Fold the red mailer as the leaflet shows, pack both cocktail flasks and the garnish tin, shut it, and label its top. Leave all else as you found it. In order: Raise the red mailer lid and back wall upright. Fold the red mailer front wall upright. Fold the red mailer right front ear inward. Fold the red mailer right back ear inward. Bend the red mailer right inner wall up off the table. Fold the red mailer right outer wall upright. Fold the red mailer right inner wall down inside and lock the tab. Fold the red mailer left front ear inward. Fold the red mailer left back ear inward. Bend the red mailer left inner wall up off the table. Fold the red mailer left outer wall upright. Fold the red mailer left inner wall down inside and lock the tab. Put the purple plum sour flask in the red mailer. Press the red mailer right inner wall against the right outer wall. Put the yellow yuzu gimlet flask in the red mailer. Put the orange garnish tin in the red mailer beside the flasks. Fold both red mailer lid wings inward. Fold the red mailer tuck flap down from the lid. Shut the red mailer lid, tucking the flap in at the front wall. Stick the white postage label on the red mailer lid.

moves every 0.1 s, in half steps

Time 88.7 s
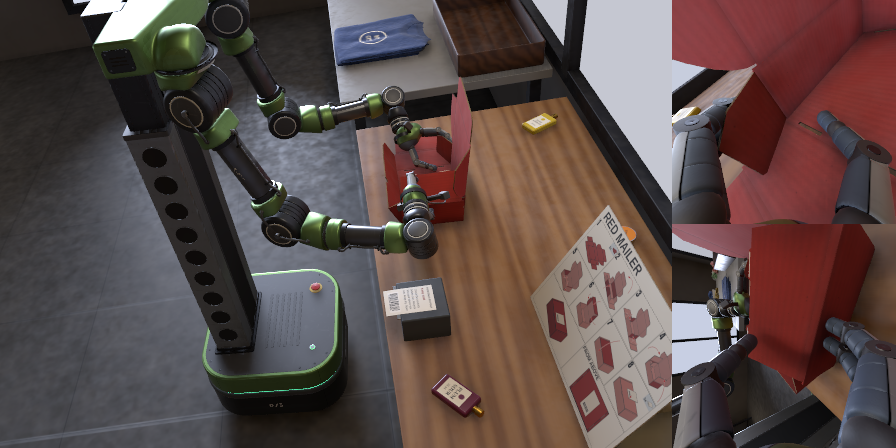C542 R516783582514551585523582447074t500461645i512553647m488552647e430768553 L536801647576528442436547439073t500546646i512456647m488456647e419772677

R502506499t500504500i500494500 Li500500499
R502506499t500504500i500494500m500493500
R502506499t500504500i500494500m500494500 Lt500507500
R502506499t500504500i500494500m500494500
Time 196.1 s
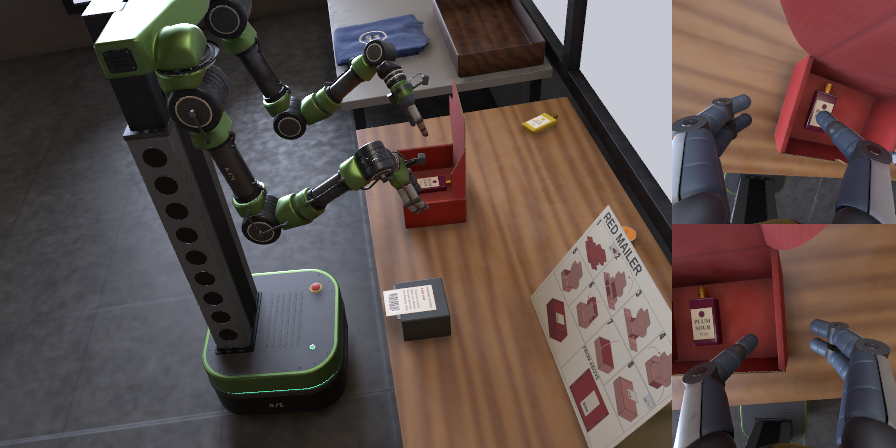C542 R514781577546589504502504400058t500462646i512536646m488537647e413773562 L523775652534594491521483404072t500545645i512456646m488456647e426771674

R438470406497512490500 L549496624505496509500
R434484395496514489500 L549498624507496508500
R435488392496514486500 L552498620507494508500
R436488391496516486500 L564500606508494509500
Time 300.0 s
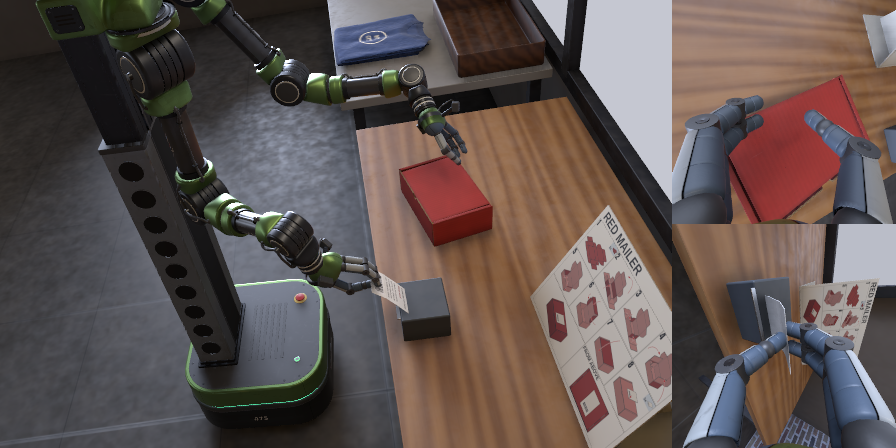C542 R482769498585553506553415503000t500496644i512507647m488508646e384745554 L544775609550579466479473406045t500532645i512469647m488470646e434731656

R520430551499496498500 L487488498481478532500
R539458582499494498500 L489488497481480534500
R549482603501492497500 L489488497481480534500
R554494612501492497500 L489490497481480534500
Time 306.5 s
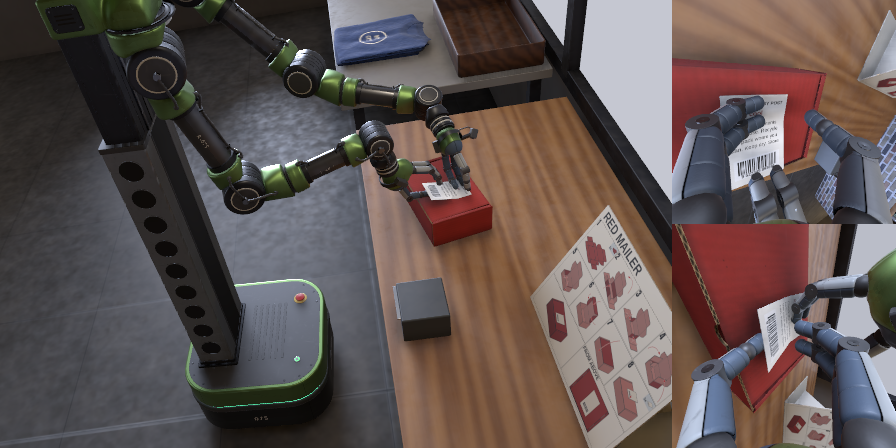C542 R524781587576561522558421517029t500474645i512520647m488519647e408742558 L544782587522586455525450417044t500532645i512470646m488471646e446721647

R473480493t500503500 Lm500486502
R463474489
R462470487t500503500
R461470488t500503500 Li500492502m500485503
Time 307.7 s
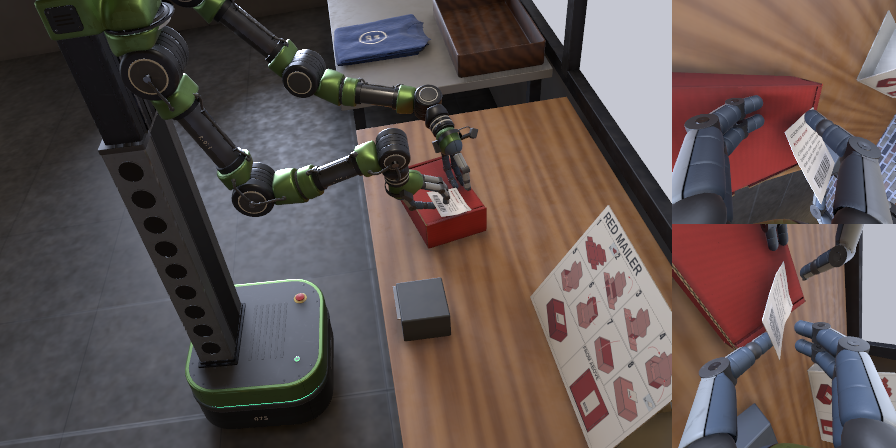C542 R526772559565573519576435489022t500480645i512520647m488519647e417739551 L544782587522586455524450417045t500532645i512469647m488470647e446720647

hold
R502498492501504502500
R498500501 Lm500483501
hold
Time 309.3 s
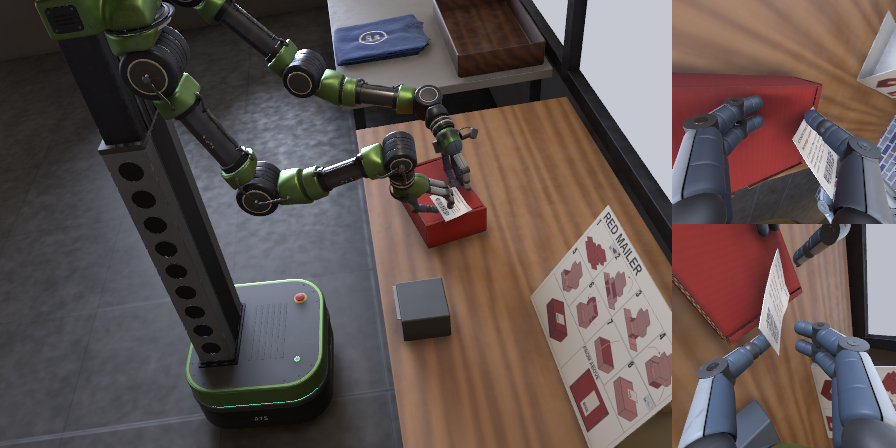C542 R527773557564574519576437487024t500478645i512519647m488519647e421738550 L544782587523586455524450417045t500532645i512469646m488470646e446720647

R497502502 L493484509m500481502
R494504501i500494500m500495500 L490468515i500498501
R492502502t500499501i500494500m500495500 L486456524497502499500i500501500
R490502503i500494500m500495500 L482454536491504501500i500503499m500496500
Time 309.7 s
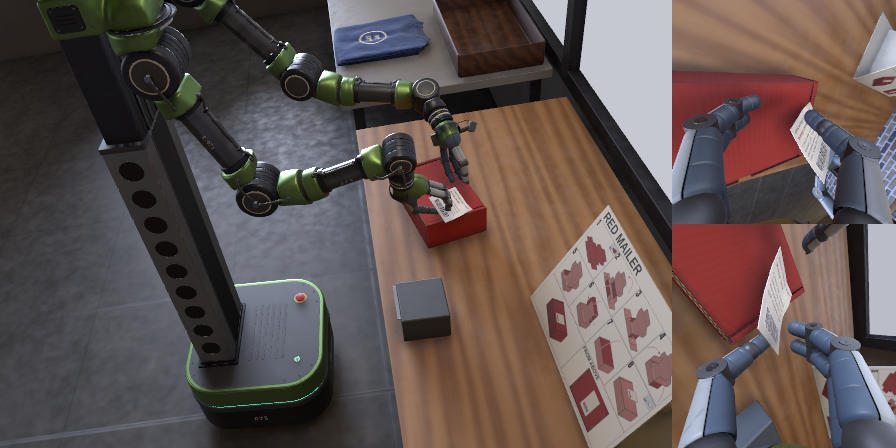C542 R527773557564574519577437487018t500477645i512512647m488513647e420739550 L543777590522586454524449417055t500532645i512467647m488453648e443723649

R490502503i500494499m500495500 L474460550486506504500m500512499
R492504502i500494500m500495500 L471468561482506506500m500516499
R494504501i500495500m500495500 L469474567481506504500i500501500
R494502501m500495500 L476480554484504505500m500507499
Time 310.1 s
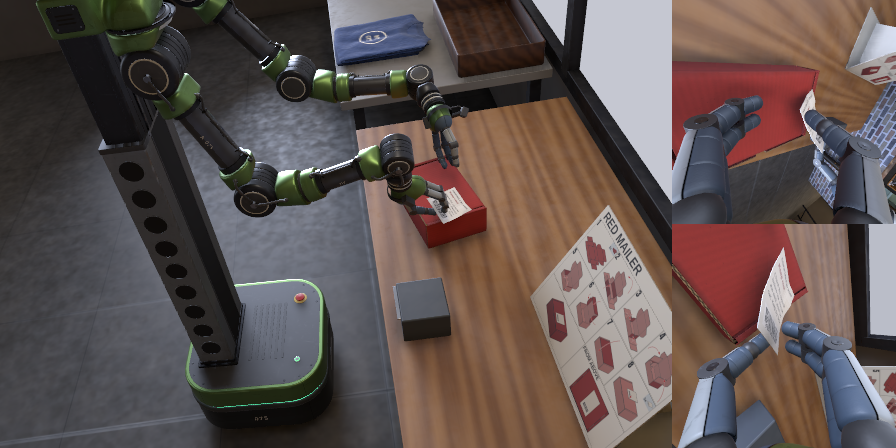C542 R526774558564574519576437487013t500477646i512506647m488507647e419739550 L538771600519581445523442422046t500532645i512469646m488467647e439728655

Rt500504499i500499499m500499499 L486488531
R496500500t500507498i500497498m500498498 L493496511497502502500
Rt500507498i500497498m500498498 Lm500501500
R497490502t500506498i500496498m500497499 L497498499
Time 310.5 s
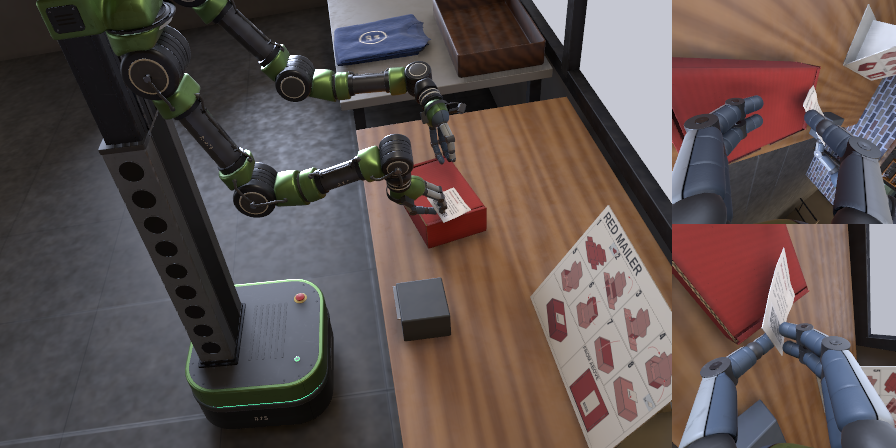C542 R525774558564574519576437487004t500483644i512503645m488505645e418739550 L537770602517580442522440423045t500532645i512469646m488469647e438729657

R498472504
R495454512496500498500m500498500
R494448522493502495500t500502500
R495456535487508489500i500499500
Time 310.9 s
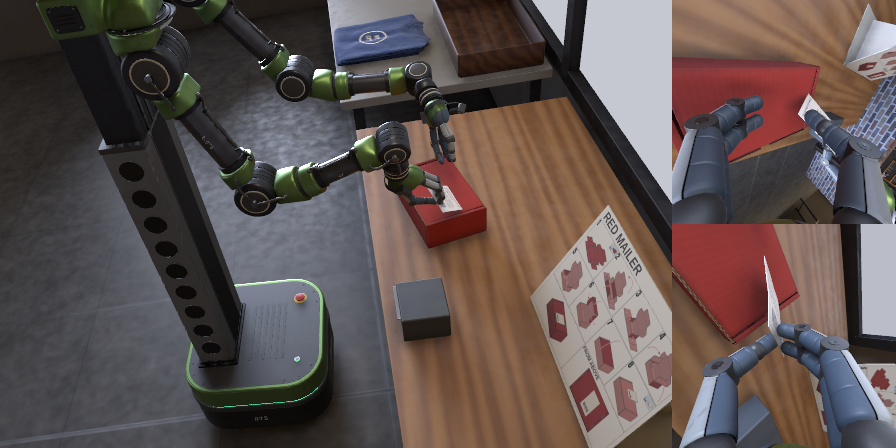C542 R525767560566573516575435488000t500486643i512501644m488503645e418739551 L537770602517580442522440423045t500532645i512469646m488469647e438729657

R494472550478512483500m500499500
R493486560472514479500i500498500m500498500
R493492564468514477500t500502500
R493498564467516475500i500497499m500498499
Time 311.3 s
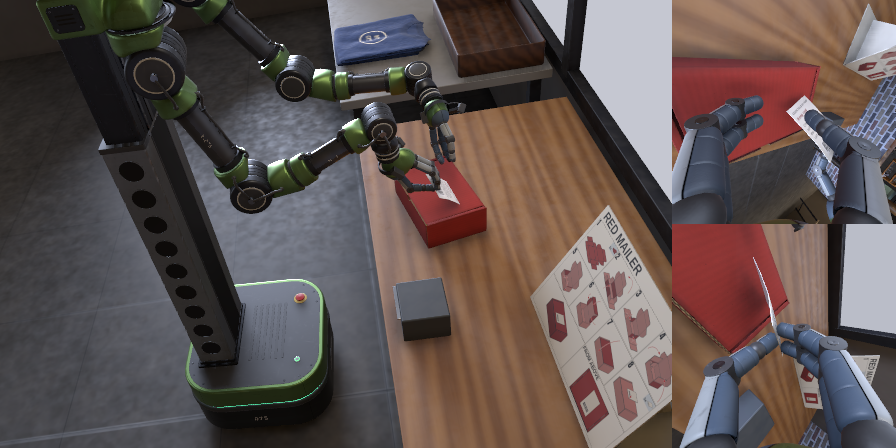C542 R524764570575566497566425494000t500486644i512501645m488502645e413741556 L537770602517580442522440423045t500532645i512469646m488469647e438729657

R496498565467516475500t500503499m500498499
R495500563467516475500i500497499m500497499
R495498563470514476500
R495500563470514476500
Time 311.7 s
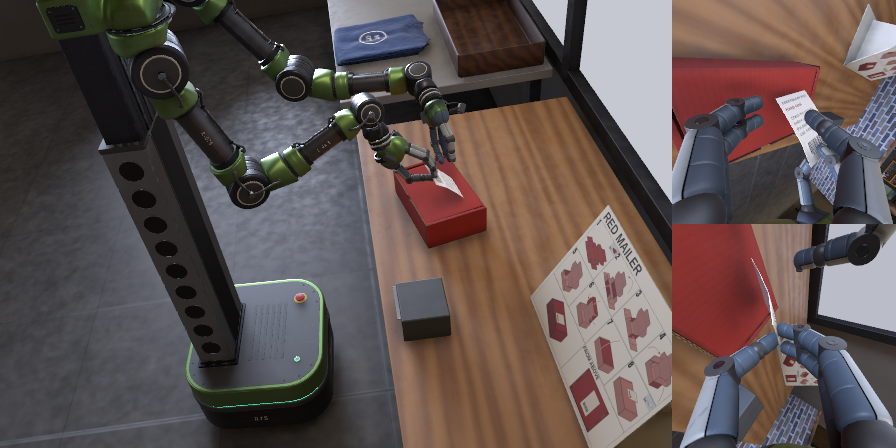C542 R524764581583551478553416504000t500486644i512500645m488502645e410741562 L537770602517580442522440423045t500532645i512469646m488469647e438729657

R496500560471514478500
R495498547475510482500t500503499
R496498528486506488500i500497499m500498499
R497498511
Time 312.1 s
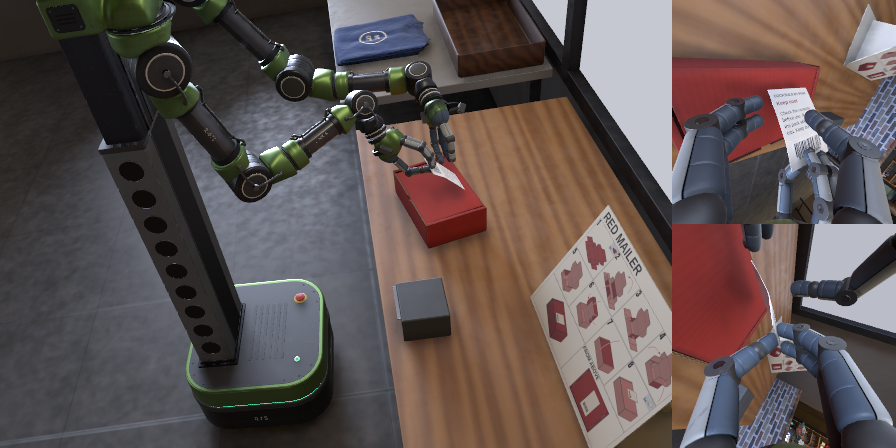C542 R524764588586539466545412513000t500486644i512500645m488502645e410741566 L537770603517580442522440423045t500532645i512469646m488469647e438729657

hold
R498498501500500500500
hold
hold
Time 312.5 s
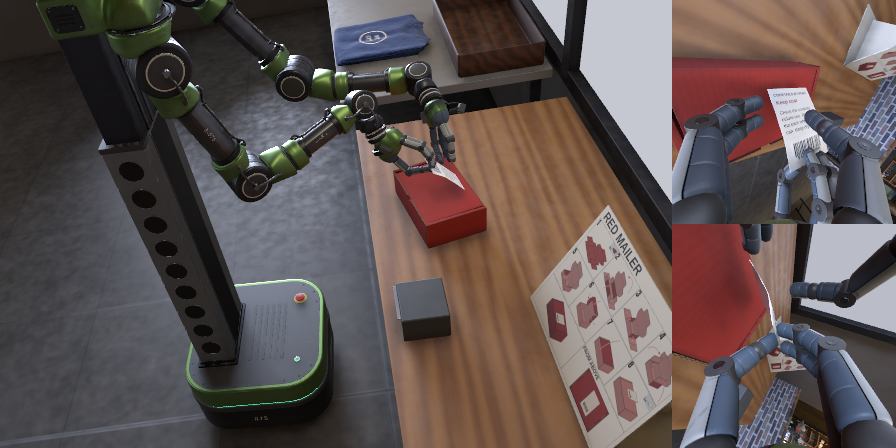C542 R524764589586538466545412513000t500486644i512500645m488502645e410740567 L537770602517580442522440423045t500532645i512469646m488469647e438729657

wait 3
R496498498
R495498496
hold
hold
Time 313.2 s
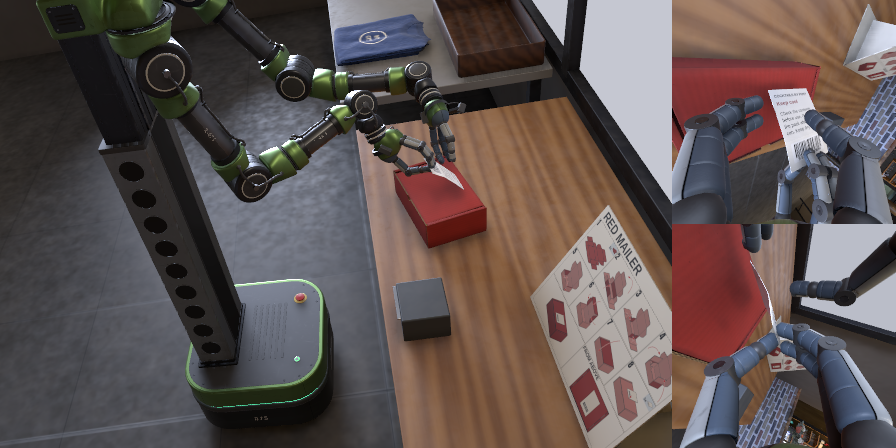C542 R524764588586538466545412513000t500486644i512500645m488502645e410741566 L537770602517580442522440423045t500532645i512469646m488469647e438729657

hold
R499512498501498497500i500497499
R498528497504494495500
R497538495505492493500
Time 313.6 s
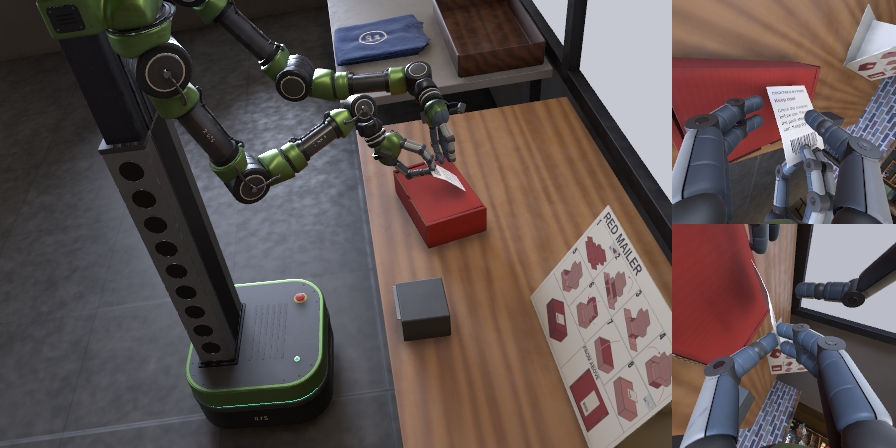C542 R524767588587537468543411513000t500486644i512500645m488502645e409741566 L537770603517580442522440423045t500532645i512469646m488469647e438729657

R494540494506492494500 L500500496
R491538493504494500500 L503506477
R487538494500496507500i500496498 L510514457
R483536494496498514500 L512520442
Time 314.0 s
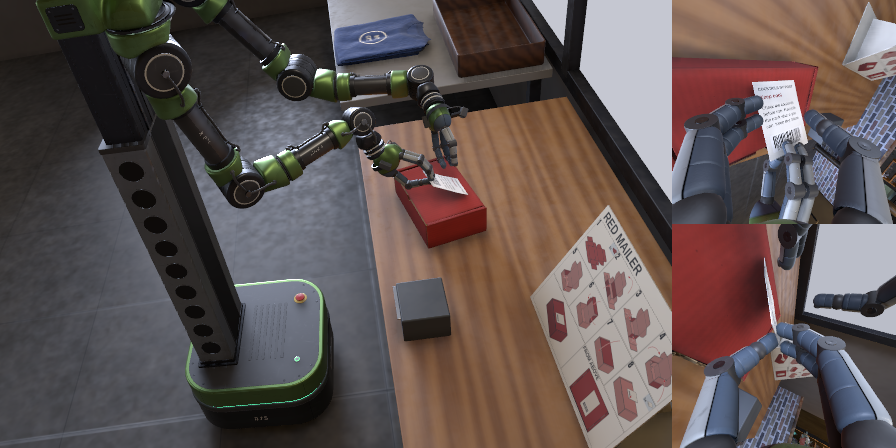C542 R522774587588539472543411513000t500486644i512500645m488502645e405742563 L538772598517580442522440423045t500532645i512469646m488469647e439727656

R483534494493500520500 L515522438
R484534496493500527500m500498500 L514522441
R486532496492500530500 L513524446
R490522499494500522500 L508528463
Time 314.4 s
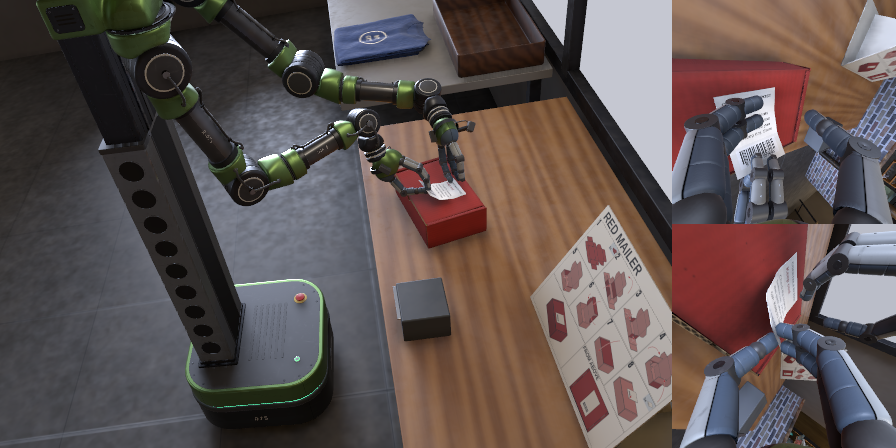C542 R520781586581551470557420517000t500486644i512499645m488502646e408741565 L541777587517580442522440423045t500532645i512469646m488469647e445722651

Rt500504499i500497499 L504530479
Rm500498499 L499530491
L496528498
Ri500496498 L497518499
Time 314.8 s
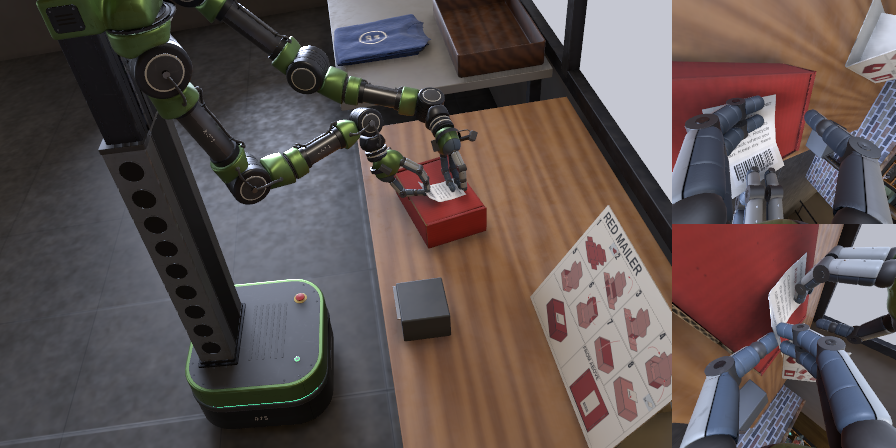C542 R519781586579553470559421517000t500486644i512500646m488502646e409741565 L542782586517580442522440423043t500532645i512471646m488471646e449719649

L497508502
Ri500495498 L497490499i500497501
L497472499i500496501
L495464499i500496501m500497500
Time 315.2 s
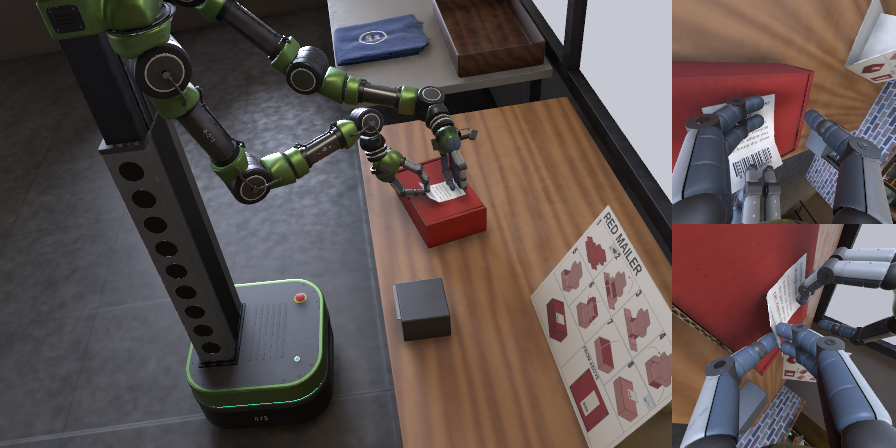C542 R520782586579553470559421517000t500486644i512499646m488502646e409741565 L542780585517580442522440423045t500532645i512470647m488470647e448719649

Ri500496498 L488464500i500499500m500499500
L474476495
L463490492
L467506491
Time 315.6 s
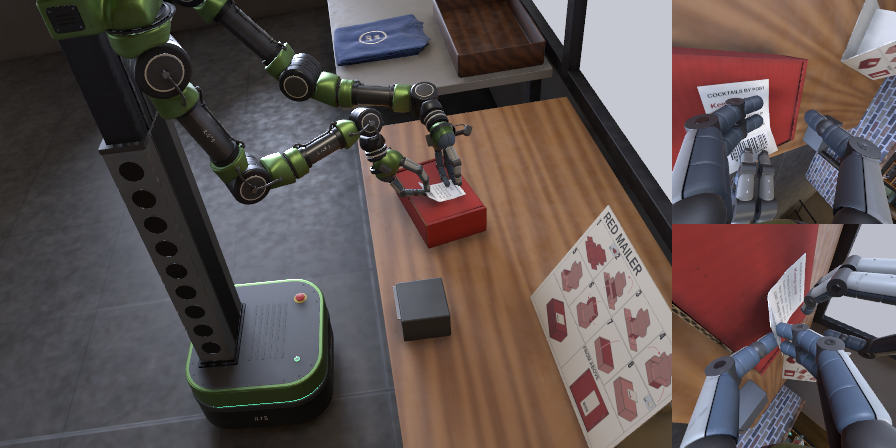C542 R519781586579553470559421517000t500486644i512499646m488502646e409741565 L538776585517580442522440423045t500532645i512469647m488469647e442724649

L481518495
L491524496
L496526498
L497526499
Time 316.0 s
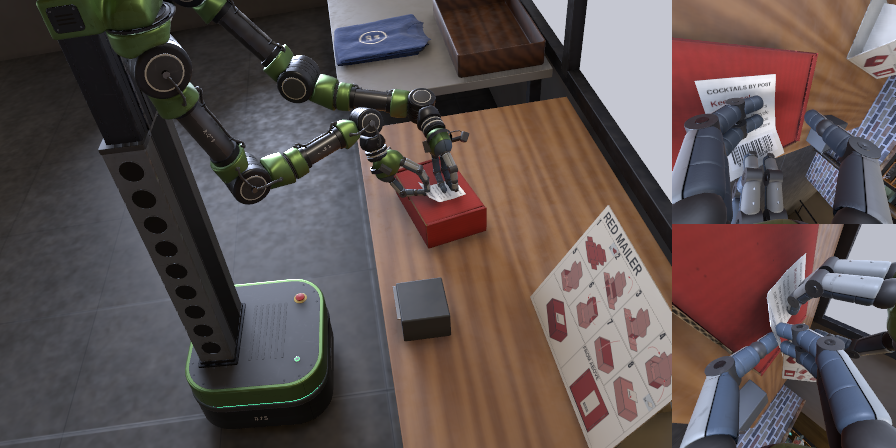C542 R519781586579553470559421517000t500486644i512499646m488502646e409741565 L536781584517580442522440423045t500532645i512469647m488469647e441725649

L498522501
L497516502
L496512500
Lm500495501
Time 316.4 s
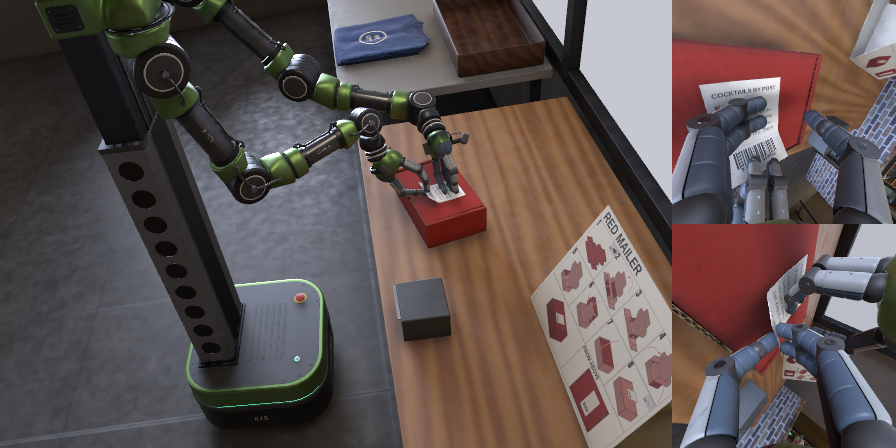C542 R519781586579553470559421517000t500486645i512499646m488502646e409741565 L536782584517580442522440423041t500532645i512473645m488474645e442724649

Li500495502m500494502
Li500494502m500493502
Lm500492502
Li500493502m500492502
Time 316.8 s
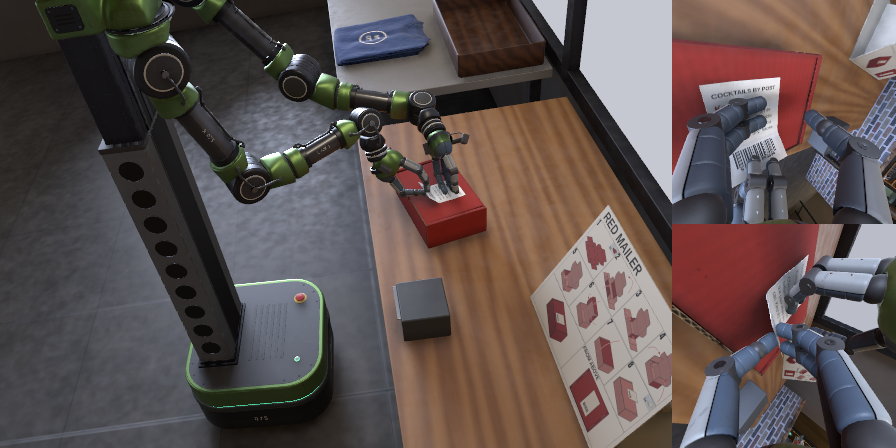C542 R519781586579553470559421517000t500486645i512499646m488502646e409741565 L536782584517580443523440423041t500532645i512473646m488473646e442724649

Ri500497499 Li500492502m500491502
R500494500t500501500i500499500m500499500 Lm500490502
R502494499t500499500i500501500m500501500 Li500491502m500490502
R503492501t500498500i500502500m500502500 Li500491502m500489502
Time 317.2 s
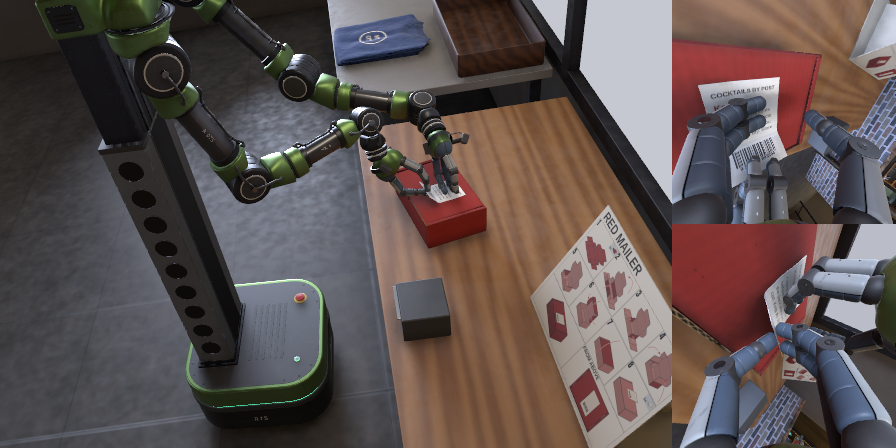C542 R520781587579553470559421517000t500485645i512500646m488502646e410741565 L536782584517580443523440423042t500532645i512472646m488473646e442724649

R503492501t500497500i500504500m500504500 Li500490502m500489502
R504492500t500496500i500505500m500505500 Li500490502m500488502
R504492500t500492500i500515500m500513500 Li500490502m500488502
Rt500492500i500514501 Li500489502m500487502
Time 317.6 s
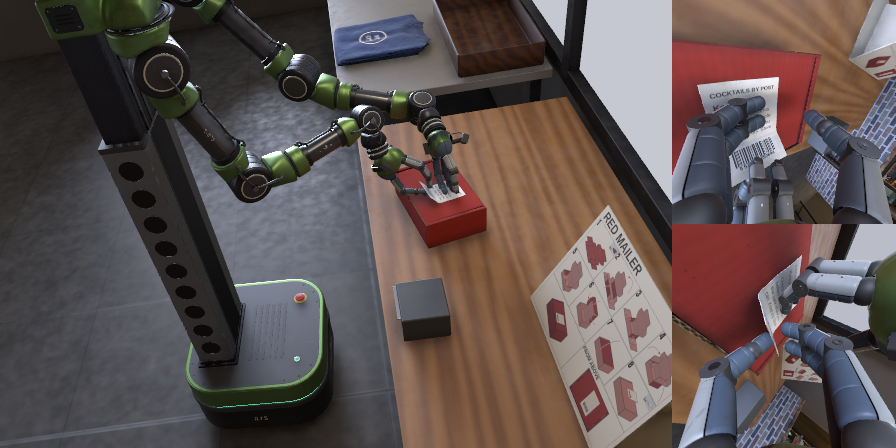C542 R520780587579553470559421517014t500478645i512508646m488510646e410740566 L536782584517580442523440423043t500532645i512472646m488472647e442724649

R502496499t500492500m500509501
R499498498499500503500t500494500i500506501m500505501
R497500499 Li500489501m500487501
R494504497497500506500 Li500488501m500486501
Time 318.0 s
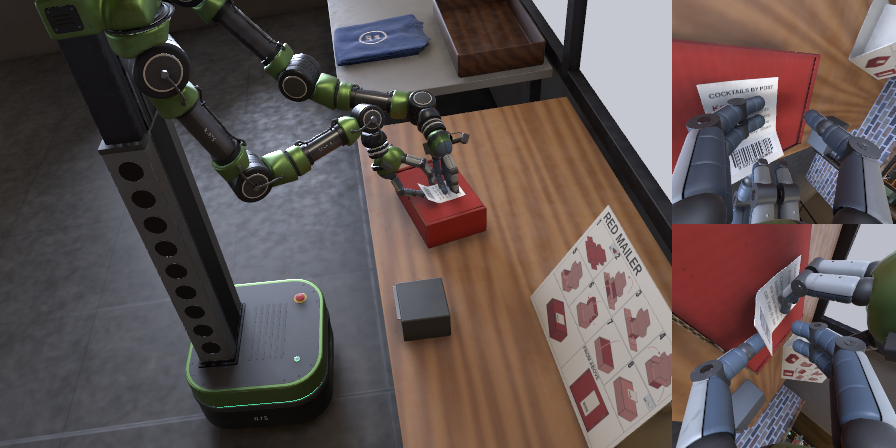C542 R520780587579553469560422518029t500471645i512517647m488517647e411740566 L537782584517580442523440423043t500532645i512471646m488471647e442724649

R491506496496500509500t500500501
R488504495497500511500t500502501
R485504495497500511500t500503500 Lm500486501
R483502494497500511500 Li500488502
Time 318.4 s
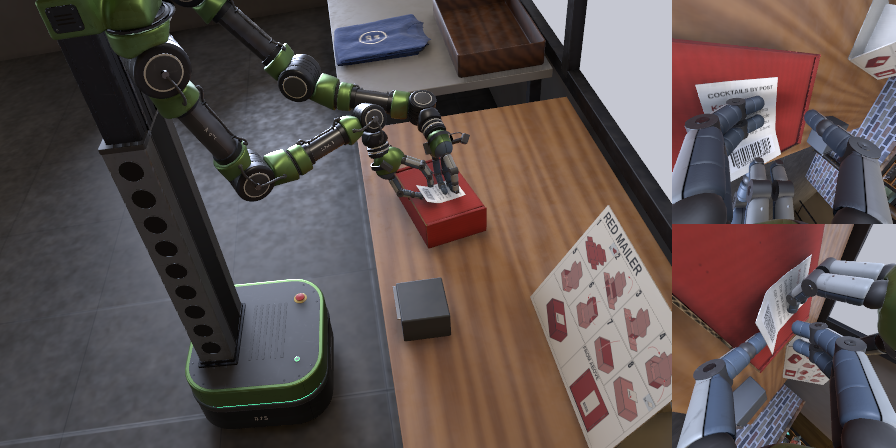C542 R519781586576558469564426519027t500473646i512517647m488517647e412740566 L537782584517580442523440423044t500532645i512470646m488471646e442724649

R480502493495500512500t500502499
R477500493495502512500t500502499
R475498494495500512500
R474496495497500511500t500501499 Li500488502m500487502
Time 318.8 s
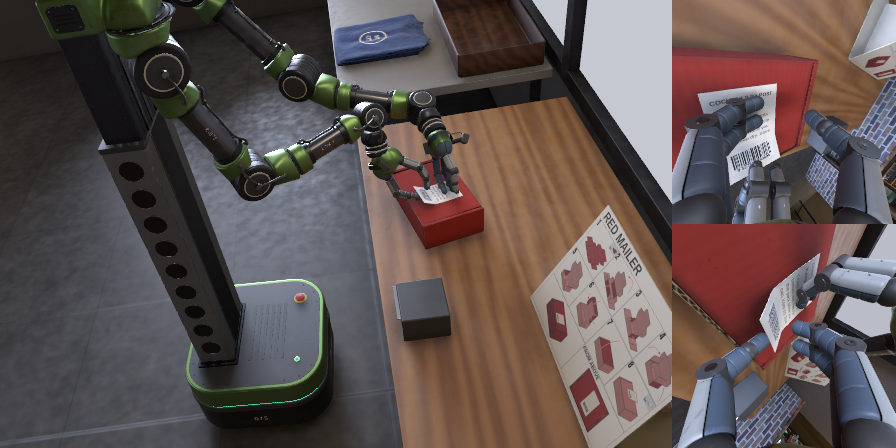C542 R516781585572562467569431521025t500476646i512517647m488517647e412740567 L536782584517580442523440423045t500532645i512470646m488469646e442724649

R475496494498500508500
Rt500501500
R495500499t500503500 Li500488502
Rt500505501 Lm500489502
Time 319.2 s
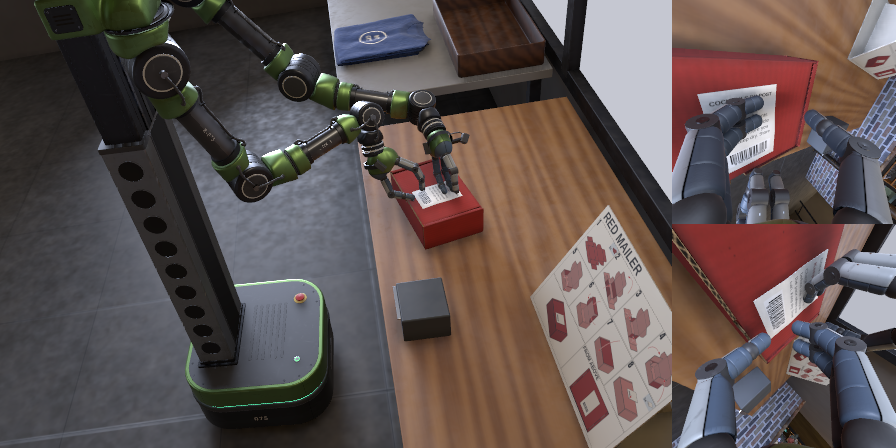C542 R513781585570563467571433521023t500477645i512517647m488517647e411740566 L536782584517580442522440423045t500532645i512470647m488468646e442724649

R500500500t500505500
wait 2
Rt500501500
Li500487501
R503502501
